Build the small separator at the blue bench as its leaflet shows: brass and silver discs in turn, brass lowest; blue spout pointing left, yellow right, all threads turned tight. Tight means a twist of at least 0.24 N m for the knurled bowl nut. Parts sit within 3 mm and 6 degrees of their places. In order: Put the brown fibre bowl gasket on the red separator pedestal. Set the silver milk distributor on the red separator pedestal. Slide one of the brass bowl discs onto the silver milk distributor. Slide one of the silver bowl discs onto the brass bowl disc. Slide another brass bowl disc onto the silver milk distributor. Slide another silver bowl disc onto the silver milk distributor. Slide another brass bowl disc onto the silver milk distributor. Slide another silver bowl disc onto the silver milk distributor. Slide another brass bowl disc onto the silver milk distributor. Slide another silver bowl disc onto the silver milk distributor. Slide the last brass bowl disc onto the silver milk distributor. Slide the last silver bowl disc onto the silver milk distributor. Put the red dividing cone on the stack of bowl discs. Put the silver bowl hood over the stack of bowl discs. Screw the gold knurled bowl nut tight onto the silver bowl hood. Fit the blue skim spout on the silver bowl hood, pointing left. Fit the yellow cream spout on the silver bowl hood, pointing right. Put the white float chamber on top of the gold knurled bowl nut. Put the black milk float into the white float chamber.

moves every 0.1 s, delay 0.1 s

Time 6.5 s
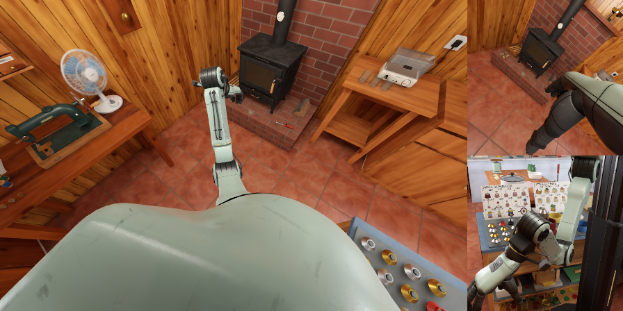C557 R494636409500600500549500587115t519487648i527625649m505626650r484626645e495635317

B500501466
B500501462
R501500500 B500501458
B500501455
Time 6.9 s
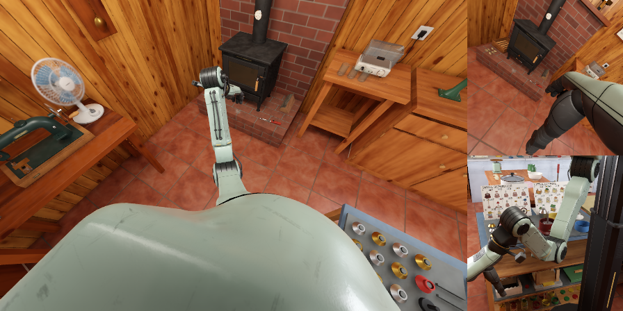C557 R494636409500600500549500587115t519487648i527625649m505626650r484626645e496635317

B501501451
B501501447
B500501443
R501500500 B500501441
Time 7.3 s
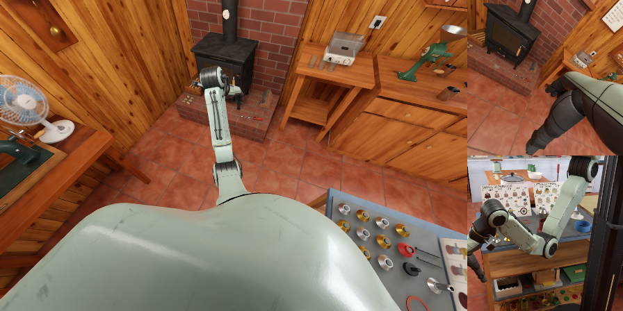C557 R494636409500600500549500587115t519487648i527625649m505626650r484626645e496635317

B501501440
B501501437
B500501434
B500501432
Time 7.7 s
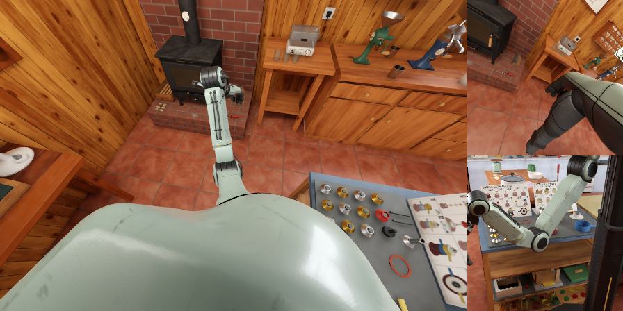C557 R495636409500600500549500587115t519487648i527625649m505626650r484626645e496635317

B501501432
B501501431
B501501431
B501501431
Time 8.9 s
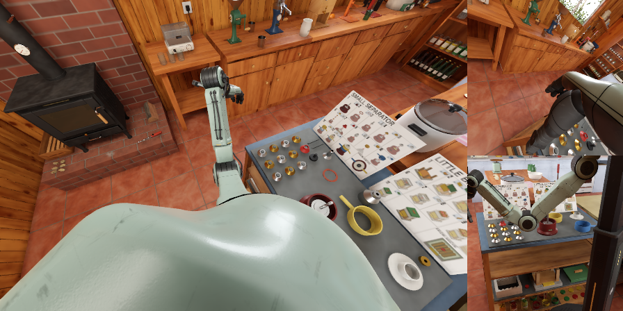C557 R495636409500600500549500587115t519487648i527625649m505626650r484626645e496635317

B501502445
B501502449
B501502453
B502502456
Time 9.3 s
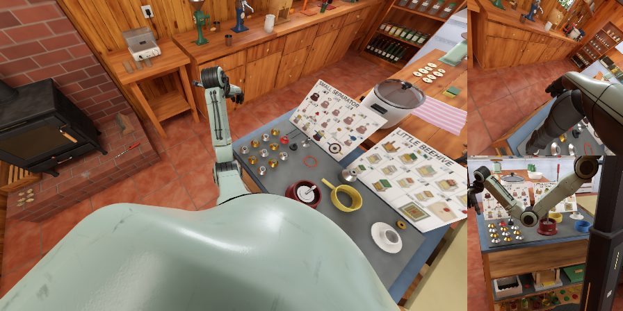C557 R494636409500600500549500587115t519487648i527625649m505626650r484626645e496635317

B502502460
B501502463
R499500500 B501502468
B502502474
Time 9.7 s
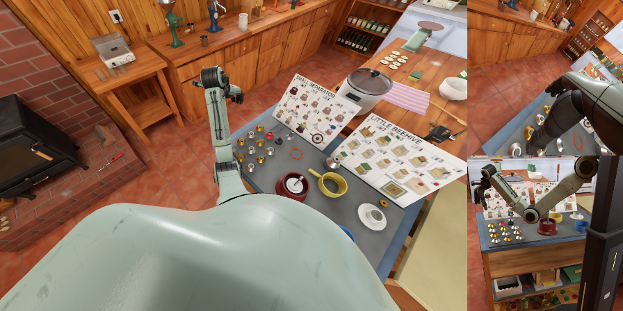C557 R494636409500600500549500587115t519487648i527625649m505626650r484626645e494635317

B502502479
B501502482
R499500500 B501502487
B501502493
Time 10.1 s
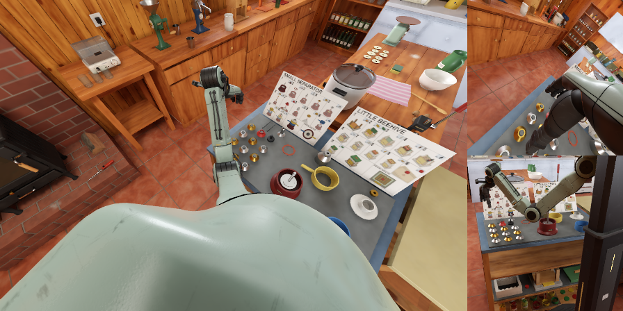C557 R494636409500600500549500587115t519487648i527625649m505626650r484626645e495635317

hold
hold
B500500500
R500497500
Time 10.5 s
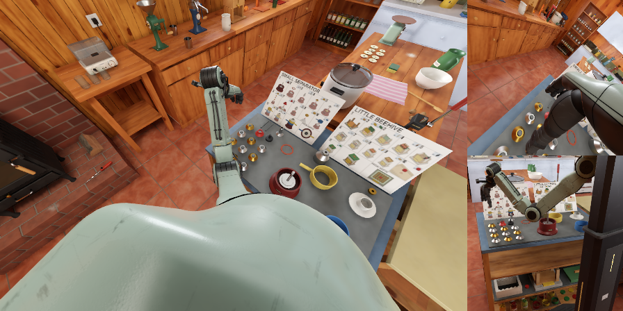C557 R494636409500600500549500587115t519487648i527625649m505626650r484626645e495635317

R500491500e500491500
R500485500e500485499
R500486500e500485499
R500493499e500492499
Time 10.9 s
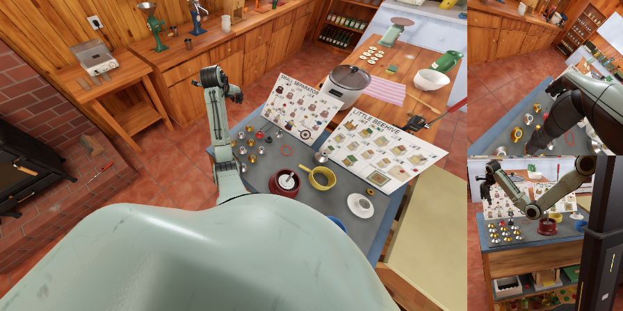C557 R494636409500600500549500587115t519487648i527625649m505626650r484626645e495636317

hold
hold
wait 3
Ri498500500m500489500r500496501
Ri496500500m500459491r499473498
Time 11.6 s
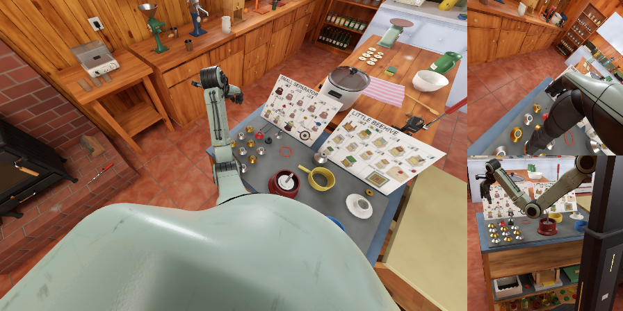C557 R494636409500600500549500587115t519487648i527625649m505626650r484626645e495635317

Ri494500499m501435465r501432476
Ri494500499m503441446r503429446
Rm501468455r504454439
Rm501491473r502487457
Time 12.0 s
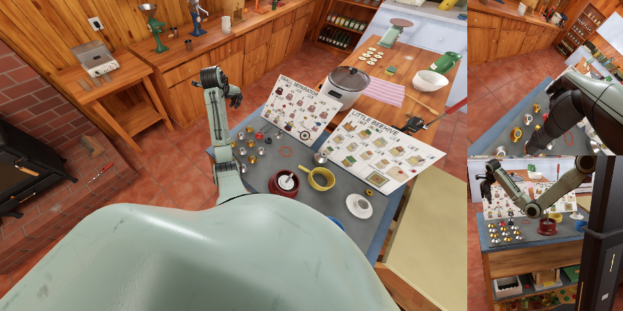C557 R494636409500600500549500587084t519487647i521625648m506556607r486552609e495635317

Rm501499490r500501485
Rm500500495r500500495
hold
hold
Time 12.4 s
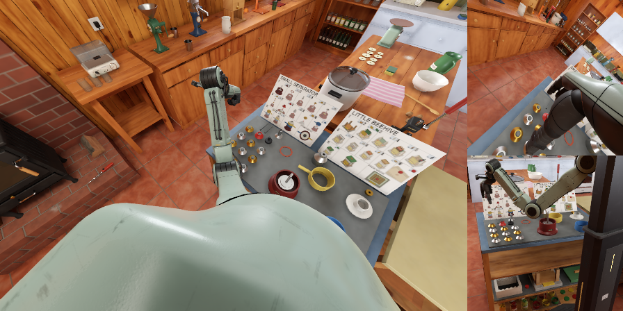C557 R494636409500600500549500587083t520487647i520625648m508553591r486549581e495635317

hold
R512500498t500501501i500492502
R526500495501500501500t500505501i500489502
R537500492501500502500t500508501i500487501
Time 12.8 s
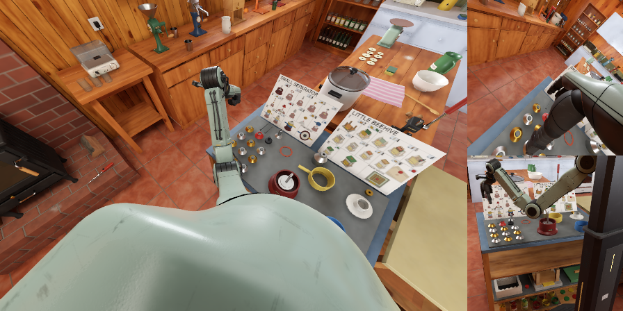C557 R496636408500600500549500587082t520487647i520624648m507553590r487548580e497636316

R545501490501499502500t500511501i500488500
R549502490501499502500t500510501i500489500
R550504489501500502500t500507499i500494500
R551505489501500502500t500505498i500494500
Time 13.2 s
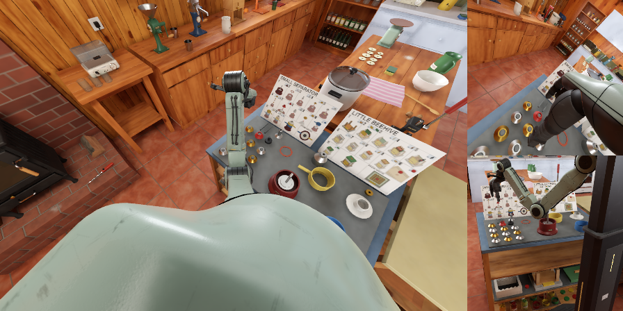C557 R517637404497600502548500588060t520500650i520605650m507553590r487548580e510640312

R551508489501500502500t500507499i500495500
R551510489501500502500t500510500
R551512489t500506500
R549515490501500501500t500506500
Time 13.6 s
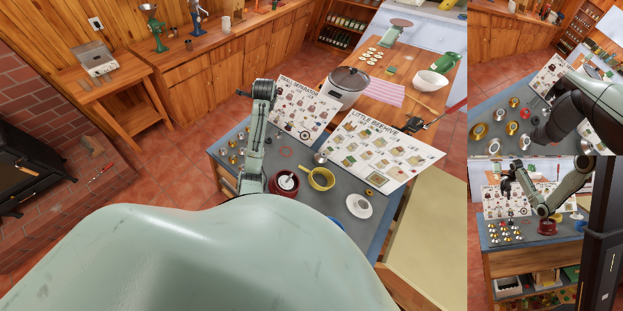C557 R540641399493600503548500588049t520509649i520600650m507553590r487548580e522643307

R548518490501500502500i500496500m500500499r500500499
R547522490501500502500t500501500i499500500r500500499
R545525490501500501500t500501500i500501500r500501500
R542529491502500501500r500500501
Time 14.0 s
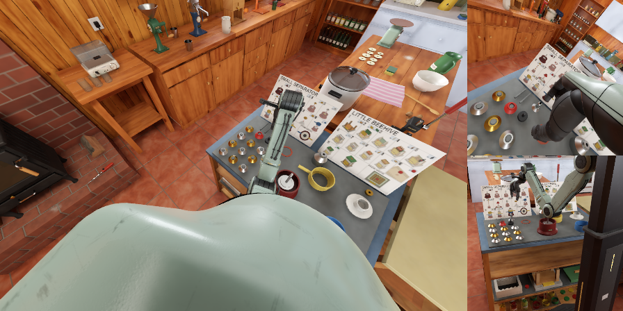C557 R561649395491599504548501588044t520512648i519598650m507553589r487548579e532646300

R538534492
R534539493501500501500
R530542494501500501500
R524546494
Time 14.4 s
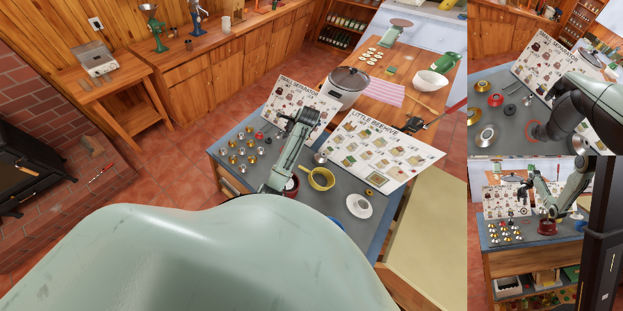C557 R578665392488599506547501588044t520513648i520600650m507553589r487548580e536649293

R518548496501500500500
R512549497
R508547498
R503540500
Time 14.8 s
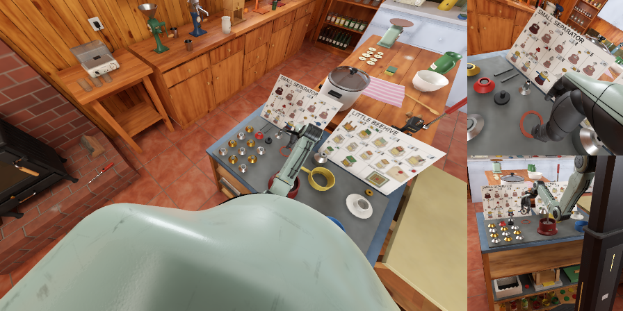C557 R585684391487599506547501588044t520513648i520600650m507553589r487548580e536651289

R500530500
R499517500
hold
hold
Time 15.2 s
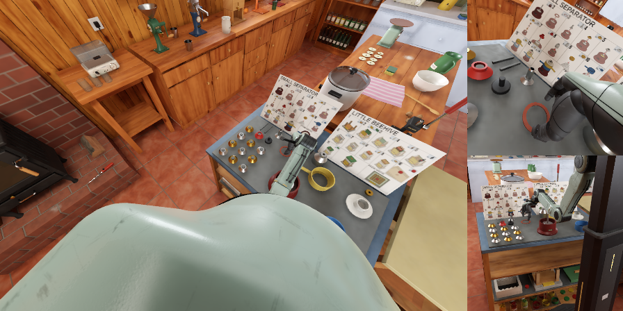C557 R586697390487599506547500588044t520513648i520600650m507553589r487548580e535652287

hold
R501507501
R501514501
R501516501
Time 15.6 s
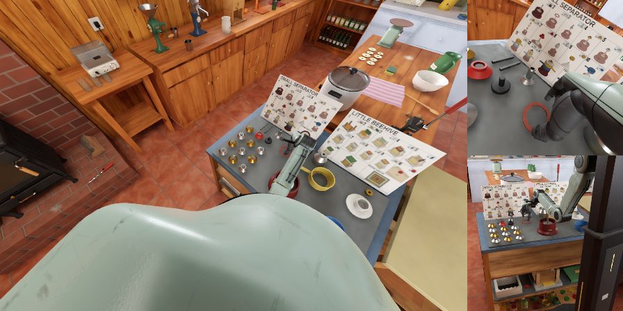C557 R586699391488599506547500588044t520513648i520600650m507553589r487548580e535652287

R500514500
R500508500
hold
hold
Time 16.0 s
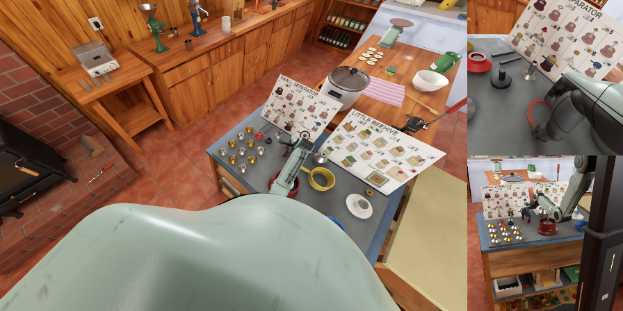C557 R586704391488599506547500588044t520513648i520600650m507553589r487548580e535652287

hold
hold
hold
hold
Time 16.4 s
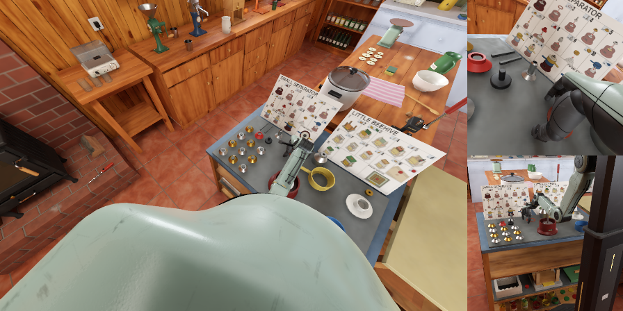C557 R586704391488599507547500588044t520513648i520600650m507553589r487548580e535652287

hold
R506491498500501500500
R514482495500502500500
R527482491500505500500
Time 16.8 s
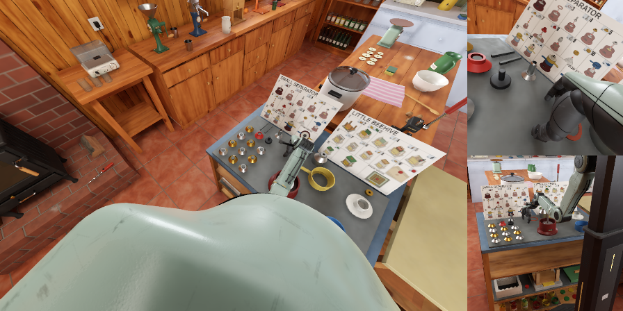C557 R587703390488599507548500588044t520513648i520600650m507553589r487548580e536652287

R537488488500507500500
R536494489500506500500
R528498491500505500500
R515499495500503500500
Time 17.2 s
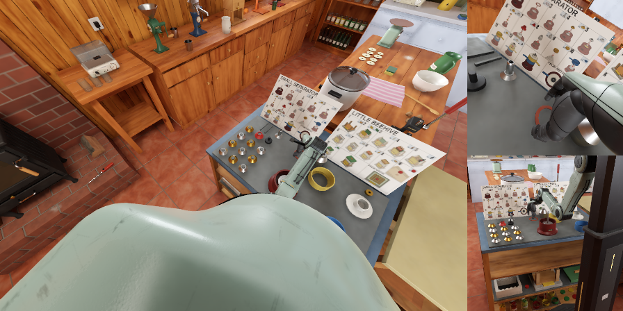C557 R602697386488599508555500583044t520513648i520600650m507553589r487548580e542649287

hold
hold
hold
R505507499
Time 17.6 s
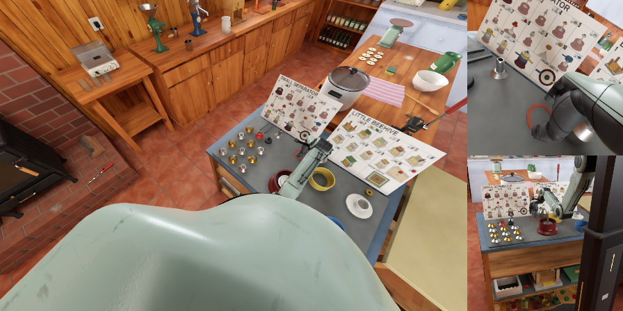C557 R605697385488599508557500582044t520513648i520600650m507553589r487548580e543649287

R510514498
R508517499
R503516499
R501509499
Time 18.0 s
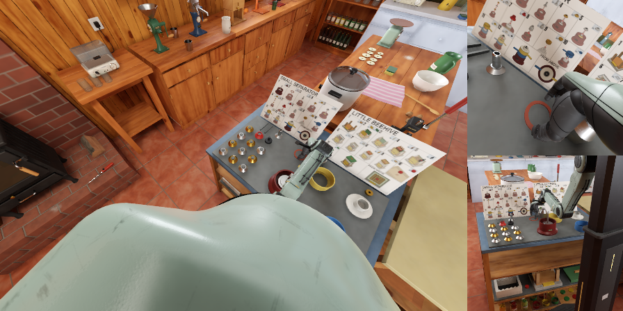C557 R607703385488599508557500582044t520513648i520600650m507553589r487548580e544648288

R500503500
hold
hold
Rt500502500i500498500
Rt500506500i500495500
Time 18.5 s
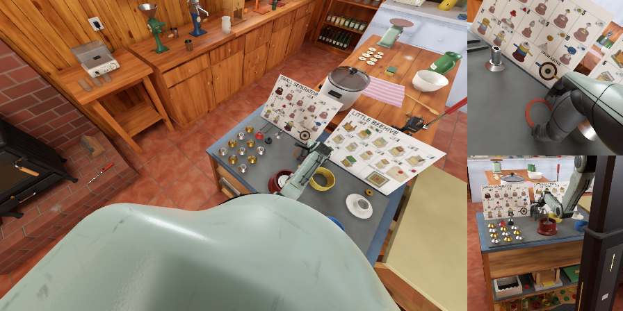C557 R608704384489599508557500582044t520513648i520600650m507553589r487548580e544649288

hold
Ri500495500
Rt500504500i500495500
Rt500504500i500495500
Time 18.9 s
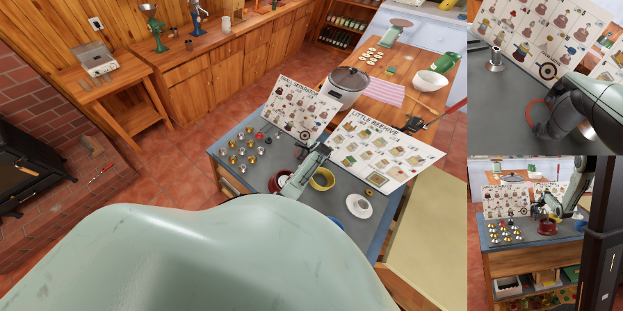C557 R608704385489599508557500582037t520518648i520595650m507553589r487548580e544649288

Rt500499500i500495500
Ri500495500
Rt500503500i500497500r500500499
Rt500507499i501493499m500500497r500500497
R500499499t500512499i501491499m501500496r500500496
